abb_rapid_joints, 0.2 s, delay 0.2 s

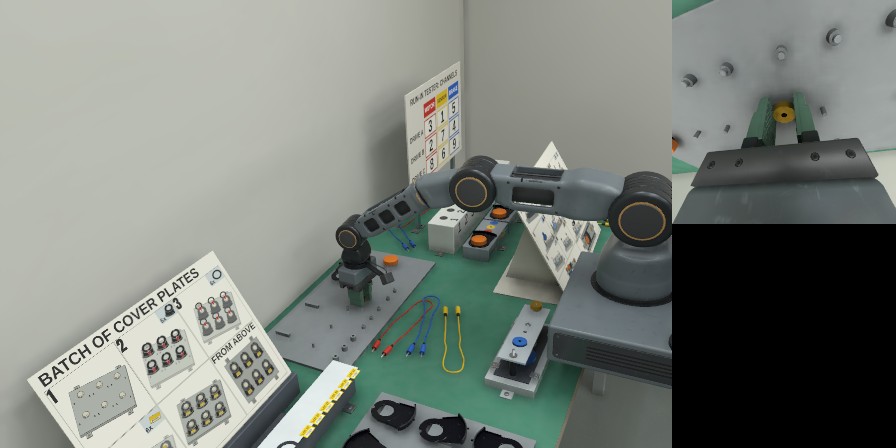R joints -4 79 44 0 57 9, 673 38 23, 0 0 -100, 9 100 0, 25. Torso joints 580. Base. Camera -15 1154 878, 49 -75 -44, -86 -50 -11
MoveAbsJ [-3.5,79.4,44.0,-0.1,56.6,8.8], vmax, fine, tool0;
g_MoveTo 24.8;
Set_torso [579.5];
Set_base [0.0,0.0,0.0];

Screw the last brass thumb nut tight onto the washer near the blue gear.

MoveAbsJ [-4.1,70.4,55.0,-0.1,54.5,5.0], vmax, fine, tool0;
g_MoveTo 13.7;
Set_base [0.1,0.0,0.0];
